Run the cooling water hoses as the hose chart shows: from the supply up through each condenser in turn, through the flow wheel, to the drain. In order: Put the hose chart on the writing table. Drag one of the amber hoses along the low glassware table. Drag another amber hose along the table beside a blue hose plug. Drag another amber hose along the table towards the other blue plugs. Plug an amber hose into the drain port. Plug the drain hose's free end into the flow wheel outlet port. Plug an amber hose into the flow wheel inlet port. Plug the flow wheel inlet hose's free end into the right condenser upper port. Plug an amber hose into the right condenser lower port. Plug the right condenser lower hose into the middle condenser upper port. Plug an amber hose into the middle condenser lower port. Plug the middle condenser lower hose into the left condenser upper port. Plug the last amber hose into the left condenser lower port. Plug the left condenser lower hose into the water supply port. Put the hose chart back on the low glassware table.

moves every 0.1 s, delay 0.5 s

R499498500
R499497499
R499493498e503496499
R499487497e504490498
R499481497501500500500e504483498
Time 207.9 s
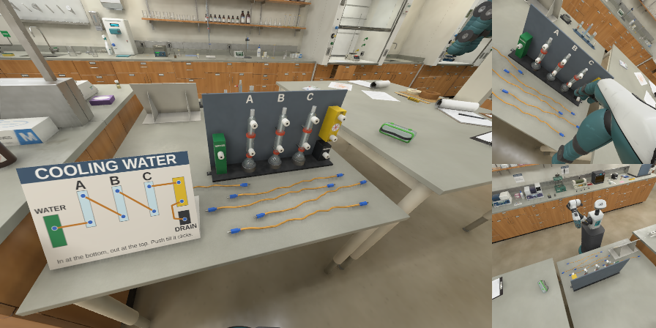C540 R584503308500600500473500596096t515488623i521606624m504606625r487607622l472604602e596494217 E484530

R499478498e503479499
R499473499e500475499
R499473500e500474500
R498475500e501475500
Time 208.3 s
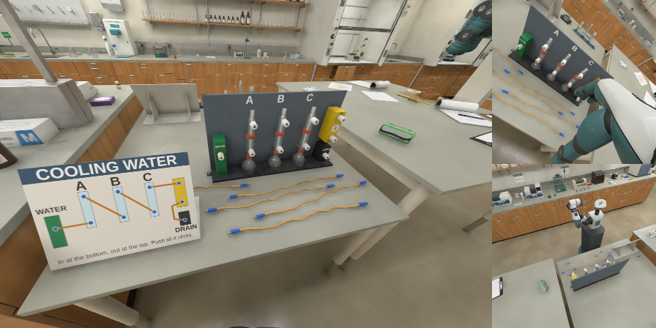C539 R583503309500600500473500596096t515488623i521606624m504606625r487607622l472604602e596494217 E484530

R498477501e503477500
R499477501e503477499
R499478500e504478500
R499477500e503478499
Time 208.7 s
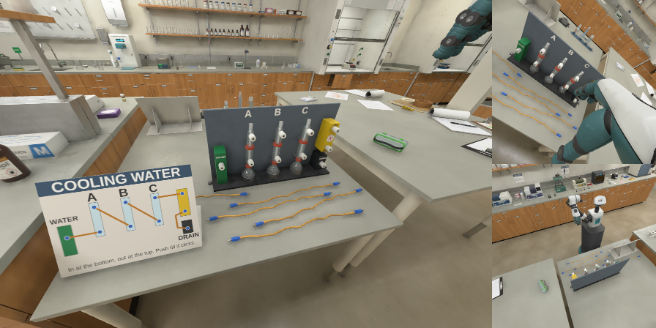C537 R582503313500600501472499596096t515488623i521606624m504606625r487607622l472604602e593495222 E484530

R498479500e504479500
R498479501e503479500
R498479501e504480500
R499477501e503479500
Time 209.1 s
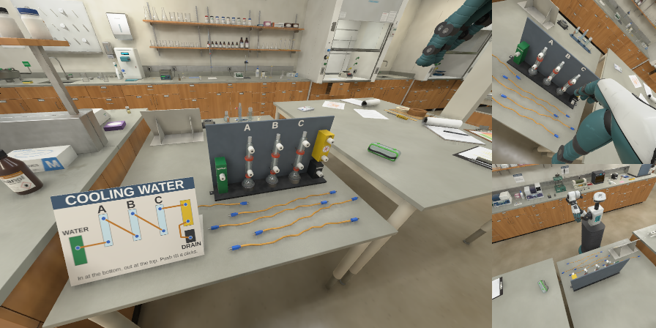C535 R581504317500600501472499596096t515488623i521606624m504606625r487607622l472604602e592494225 E484530

R499478499e505480499
R499475497501500500500e504480497
R499474496e505480496
R499473496501500500500e505480496
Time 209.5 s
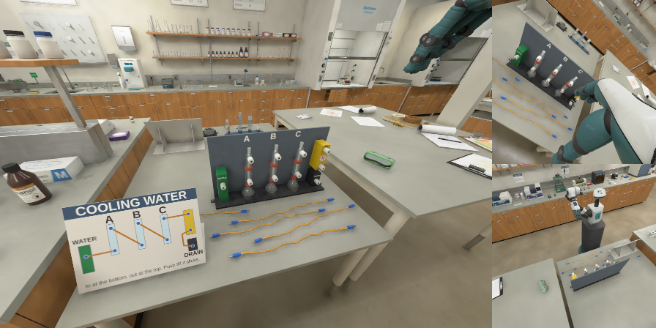C534 R580505321499600501472499596096t515488623i521606624m504606625r487607622l472604602e591495228 E484530

R499473496501500500500e505480497
R500473497e505480497
R499474498501500500500e505480498
R499476498e505480498
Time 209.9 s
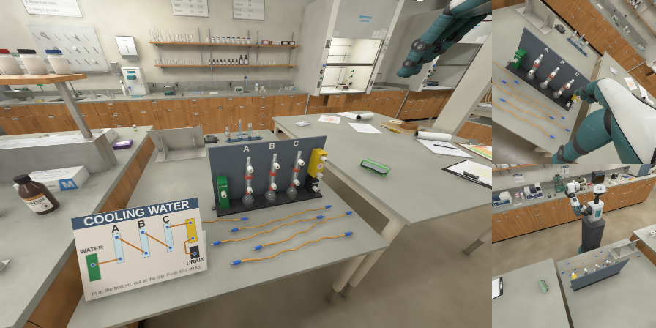C532 R580505322499600502472498596096t515488623i521606624m504606625r487607622l472604602e591494229 E484530

R499479499e507483498
R498484500e509486499
R498490500e507492500
R498496501500500500500
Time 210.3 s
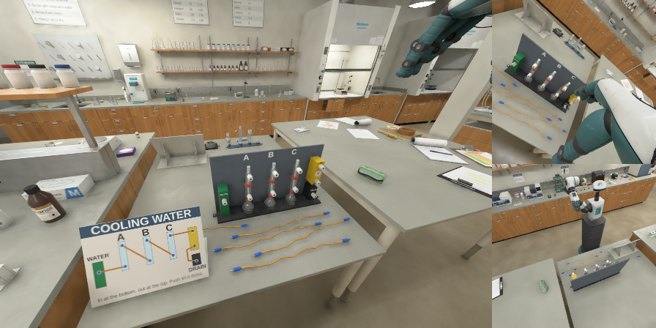C532 R580504323499600503472497596096t515488623i521606624m504606625r487607622l472604602e591495229 E484530

hold
hold
hold
hold
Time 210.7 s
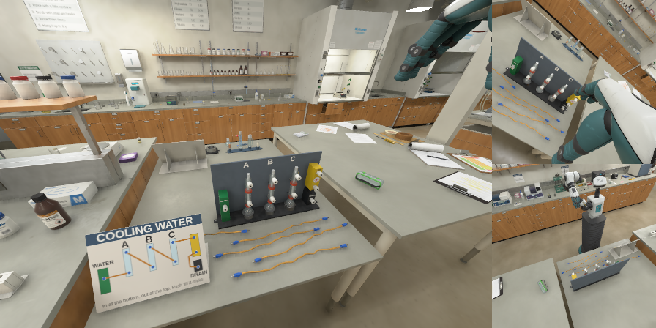C531 R579507323499600503472496596096t515488623i521606624m504606625r487607622l472604602e592497229 E484530

hold
B500502500
B500506500
B500513501
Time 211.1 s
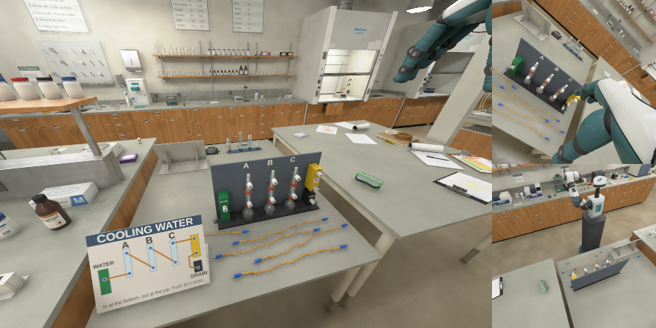C531 R579506323499600504472496596096t515488623i521606624m504606625r487607622l472604602e592496229 E484530

B499519501
B499526502
B499532502
B500537502
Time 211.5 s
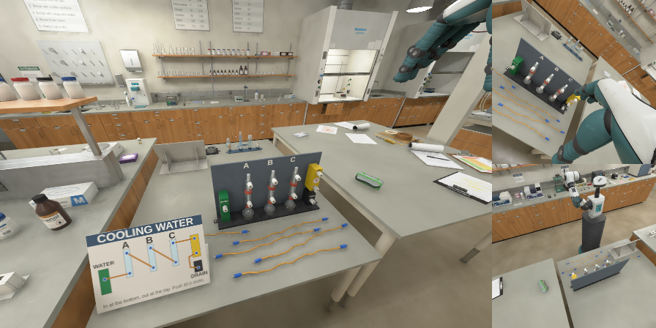C531 R579506323499600504472496596096t515488623i521606624m504606625r487607622l472604602e591496228 E484530

B499542502
B499547503
B499551503
B499556503
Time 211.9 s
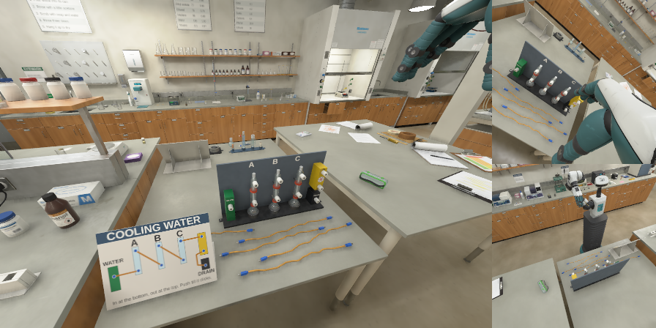C531 R578506323499600504472496596096t515488623i521606624m504606625r487607622l472604602e590496228 E484530

B498560503
B498561504
B499564504
B499565504
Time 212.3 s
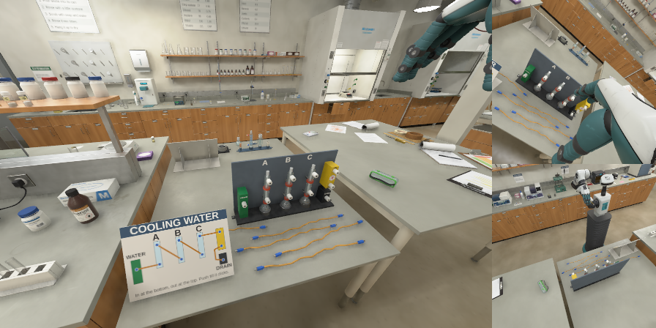C531 R579506323499600504472496596096t515488623i521606624m504606625r487607622l472604602e591496228 E484530

B498565504
B498565504
B499565504
B499565504
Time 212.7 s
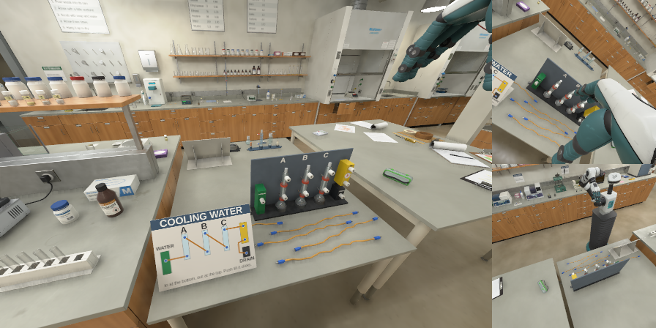C531 R579506323499600504472496596096t515488623i521606624m504606625r487607622l472604602e591496229 E484530

B498563503
B498560503
B499558503
B499554503
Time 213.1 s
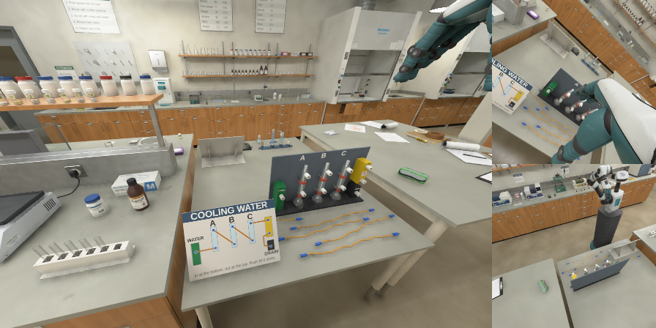C531 R580506323499600504472496596096t515488623i521606624m504606625r487607622l472604602e595496230 E484530

B499551503
B499545503
B499540503
B499535502
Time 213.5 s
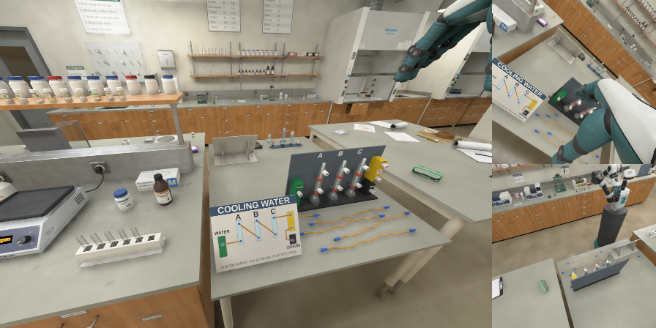C531 R580506323499600504472496596096t515488623i521606624m504606625r487607622l472604602e593497229 E484530

B499530502
B499524501
B500517501
B500511501
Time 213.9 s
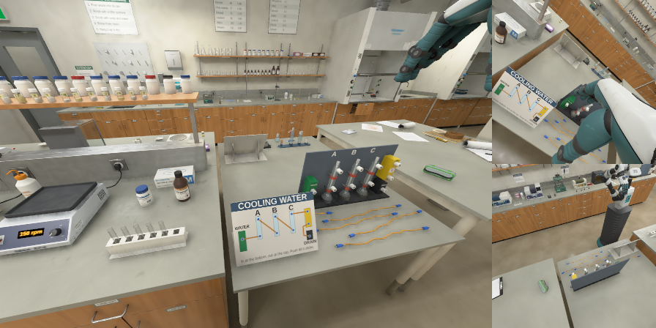C531 R580506323499600504472496596096t515488623i521606624m504606625r487607622l472604602e594497229 E484530

B500505500
hold
hold
hold
